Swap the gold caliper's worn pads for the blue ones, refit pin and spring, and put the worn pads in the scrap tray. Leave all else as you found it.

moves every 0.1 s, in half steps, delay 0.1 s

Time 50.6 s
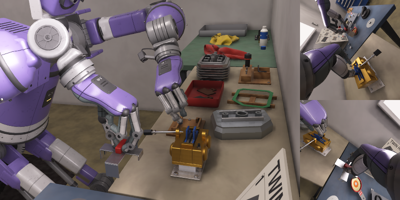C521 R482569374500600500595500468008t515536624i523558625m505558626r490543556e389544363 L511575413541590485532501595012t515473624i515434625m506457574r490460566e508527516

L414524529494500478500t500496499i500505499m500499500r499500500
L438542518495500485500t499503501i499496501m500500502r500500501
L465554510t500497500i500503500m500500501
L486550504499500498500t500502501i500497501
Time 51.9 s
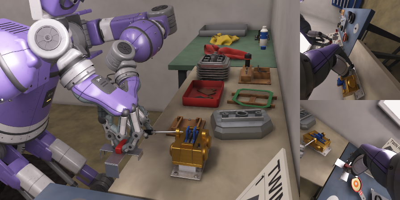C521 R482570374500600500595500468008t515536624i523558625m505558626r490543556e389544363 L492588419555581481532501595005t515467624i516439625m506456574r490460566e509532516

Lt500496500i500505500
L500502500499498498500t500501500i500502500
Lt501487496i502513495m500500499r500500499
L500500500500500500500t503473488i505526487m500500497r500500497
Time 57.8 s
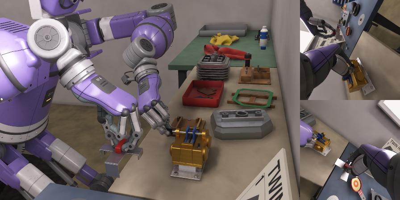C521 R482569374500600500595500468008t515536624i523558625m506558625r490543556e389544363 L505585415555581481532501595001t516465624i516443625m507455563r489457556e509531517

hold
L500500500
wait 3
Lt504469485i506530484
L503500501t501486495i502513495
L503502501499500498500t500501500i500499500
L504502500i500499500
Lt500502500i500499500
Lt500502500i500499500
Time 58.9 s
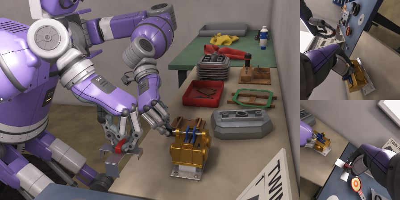C521 R481569374500600500595500468008t515536624i523558625m506558625r490543556e389544363 L506585415556581480532501595004t516467624i516440625m507455563r489457556e509531517

Lt500505500i500497500m500500501
Lt499506500i499494499m500499504r500502505
Li499494500m500501507r501503506
Li499497500m500501504r501503507
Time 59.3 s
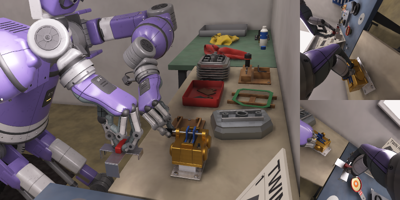C521 R482569374500600500595500468008t515536624i523558625m506558625r490543556e389544363 L506585415556581480532501595012t516472624i515436625m507455565r489459558e509531517

Lm500501506r500501505
Lm500501504r500500504
hold
R510498511 Lm499500502
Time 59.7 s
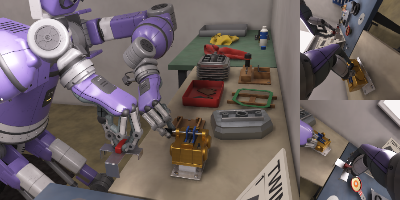C521 R482569374500600500595500468008t515536624i523558625m506558625r490543556e389544363 L506585415556581480532501595013t516473624i515434625m507457572r490460565e509531517

R524496522 L500498500m499500502
R543494540 L501484502
R559492556 L499466503
R570492569 L500444509
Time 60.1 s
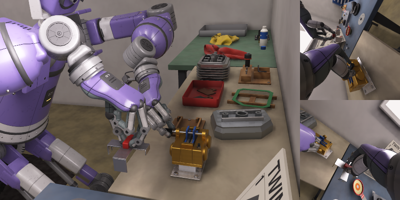C521 R486569379500600500595500468008t515536624i523558625m506558625r490543556e393534363 L506584415556581480532501595013t516473624i515434625m506457574r490460566e509530517

R573490572499502498500 L502428519501500502500
R576490573e596412535 L509436547502500504500e496452548
R577490575e598430540 L515456575503500505500
R576490573e595444544 L520472595503500507500
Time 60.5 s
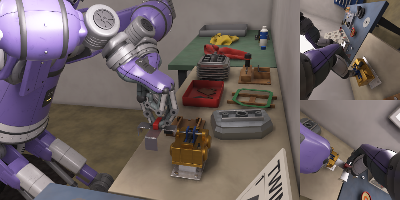C521 R501567393500600499594500467008t515536624i523558625m506558625r490543556e411510368 L506571420555581481532501595013t515473624i515434625m506457574r490460566e508522523

R571492568 L521478603503500507500
R554506554 L518484600503502507500
R540522539 L517486594503502507500
R523532520 L514490573503500505500
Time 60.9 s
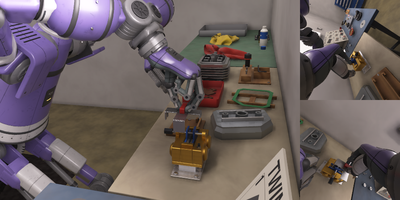C521 R517567408500600499594500467008t515536624i523558625m506558625r490543556e432500379 L511566443550585482533500594013t515473624i515434625m506457574r490460566e506520550

R508536507 L510494550504500503500
R500524500 L506496526504500503500
L502498508
hold
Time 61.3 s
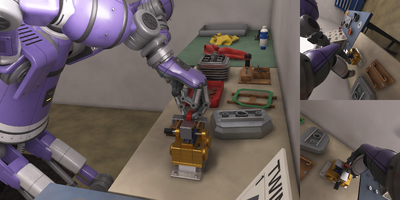C521 R519573410500600499594500467008t515536624i523558625m506558625r490543556e435501379 L512565453548586483533500594013t515473624i515434625m506457574r490460566e504520557

hold
hold
R500504500
R500508500
R500510500497500499500
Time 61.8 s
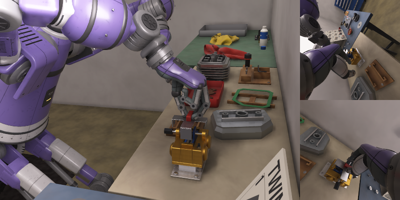C521 R519573410500600499594499467008t515536624i523558625m506558625r490543556e435501379 L512565452548586484533500594013t515473624i515434625m506457574r490460566e504520556

R500510500
R500512500
R500512500
R500510500
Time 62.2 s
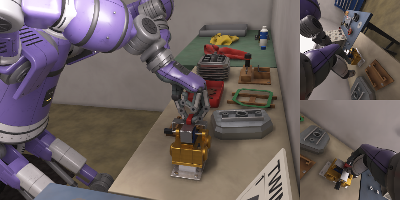C521 R519576410501600498594499467008t515536624i523558625m506558625r490543556e436502379 L512565452548586484533500594013t515473624i515434625m506457574r490460566e504520556

R501510502
R501510502
R500510500
R500510500e504514494
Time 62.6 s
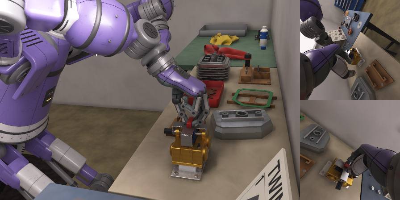C521 R519578410501600498594499467008t515536624i523558625m506558625r490543556e437502379 L512565452548586484533500594013t515473624i515434625m506457574r490460566e504520556

R500510500e502518490
R500514500e504520489
R500518500e505520491
R499524498e506518493 Le498494501
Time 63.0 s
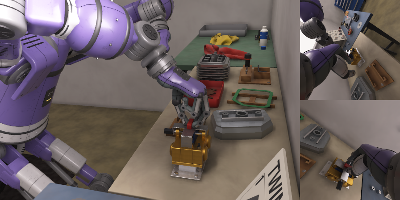C521 R519578410501600498594498467007t515536623i523558625m506558625r490543556e437506378 L512565452548586484533500594013t515473624i515434625m506457574r490460566e504520556

R499528498
R499532498
R499536498
R499540498
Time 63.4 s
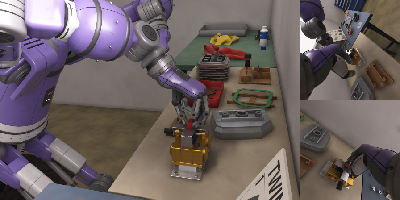C521 R519579410502600498594498467007t514536623i523558625m506558625r490543556e437506377 L512565453548586484533500594013t515473624i515434625m506457574r490460566e504520556

R499542498
R499548498
R502502499
hold
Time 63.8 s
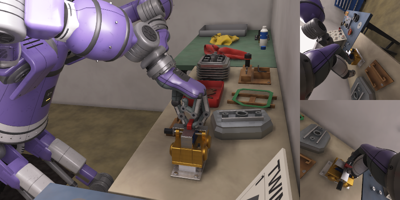C521 R519579410501600499594499467007t515536623i523559625m506559625r490543556e437506378 L512565453548586484533500594013t515473624i515434625m506457574r490460566e504520556

R506504499499500498500
R503504501500500496500 L498498501
hold
hold
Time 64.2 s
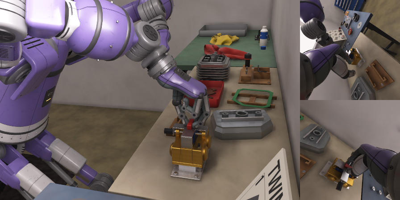C521 R519579410502600499594498467008t514535624i523557624m506557625r490543556e437506377 L512565452548586484533500594013t515473624i515434625m506457574r490460566e504520556

R502502499500500500500
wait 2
Rt502515496i499496499m500495498
Rt501509498i500497500m500497499
Rt500501500i500499500m500499500
R504506498t500499500i500500499m500501500
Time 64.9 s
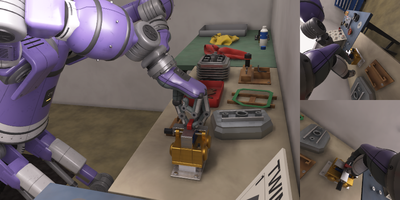C521 R519578410502600499594498467008t514535624i523558625m506558625r490543556e437506377 L512565452548586484533500594013t515473624i515434625m506457574r490460566e504520556

Rt500498499i500502499
R502506499t500498500i500503500m500503500
Rt500497500i500504501m500503500
Rt501493501i500506501m500508500r500499503
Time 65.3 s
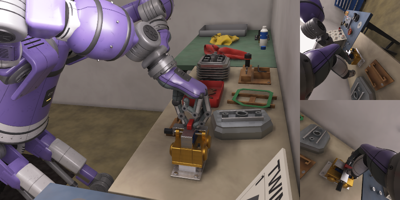C521 R520579410502600499594498467013t514533623i523560625m506560625r490543556e437506377 L512565453548586484533500594013t515473624i515434625m506457574r490460566e504520556

Rt501492501i500506501r500499505
Rt501491501r500499505
Rt501491501r500499506
Rt502491501i500502500r500499505
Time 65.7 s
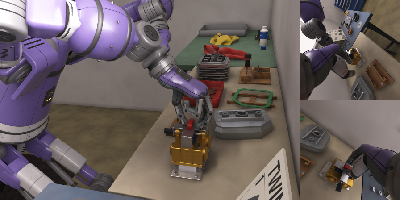C521 R520579410502600499594498467023t514529623i523565626m506567625r490542562e437506377 L512565452548586484533500594013t515473624i515434625m506457574r490460566e504520556

R498504501t502491501r500499504
Rt501492502i501502500
Rt501492502
R498498501t500495501
R498482501t500498501
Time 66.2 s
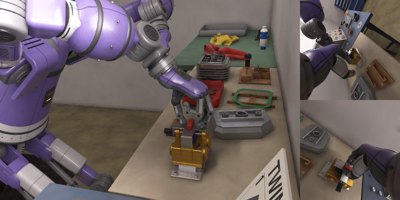C521 R520578410502600499594498467026t515526624i524567625m506567625r490541565e437506377 L512565452548586484533500594013t515473624i515434625m506457574r490460566e504520556

R495458498
R489428494t500503500
R472420487t500503500
R446430474
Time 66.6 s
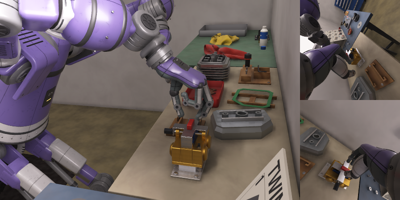C521 R519570410502600499594498467029t515524625i524568626m506567625r490541565e433502378 L512565452548586484533500594013t515473624i515434625m506457574r490460566e504520556

R426444464e411512466
R418456461e410530463
R427468466
R447478476
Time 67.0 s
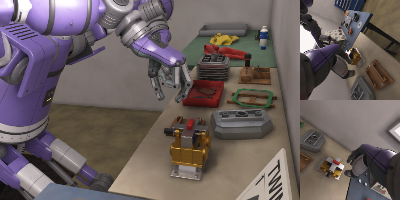C521 R505557403502600499594497467026t515526625i524568626m506567625r490541565e416504372 L512565452548586484533500594013t515473624i515434625m506457574r490460566e504520556

R466486485
hold
R496500497
hold
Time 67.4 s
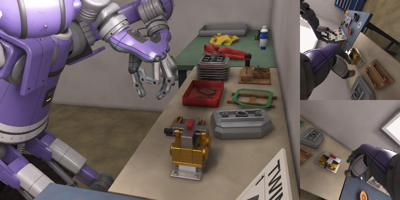C521 R497554400502600499594498467026t515526625i524568626m506567625r490541565e408508369 L512565452548586484533500594013t515473624i515434625m506457574r490460566e504520556

hold
hold
hold
hold
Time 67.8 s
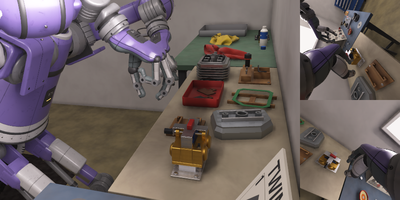C521 R497554399502600499594498467026t515526625i524568626m506567625r490541565e408508369 L512565452548586484533500594013t515473624i515434625m506457574r490460566e504520556

hold
hold
hold
hold
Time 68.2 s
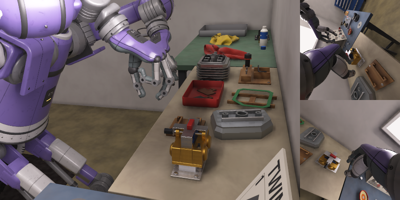C521 R497554399502600499594498467026t515526625i524568626m506567625r490541565e408508369 L512565452548586484533500594013t515473624i515434625m506457574r490460566e504520556

done
